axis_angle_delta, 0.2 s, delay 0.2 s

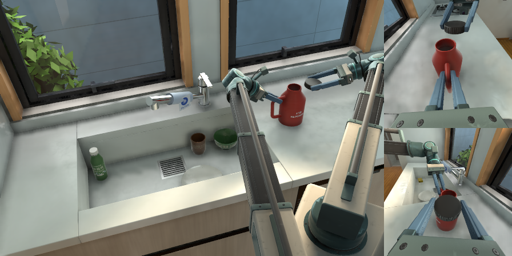R 266 -779 1032, 86 39 -33, 41 -91 -1, 62. L 373 -699 973, -52 -62 -58, -76 64 0, 14. Camera 72 426 1756, 42 -66 -63, -87 -49 -6

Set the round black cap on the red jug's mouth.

right position: 5.1 2.1 -0.1; rotation: -0.06 0.03 1.00 5.4; gripper: 5.3
left position: 0.0 0.0 0.1; rotation: -0.65 0.76 -0.08 0.5; gripper: 0.0
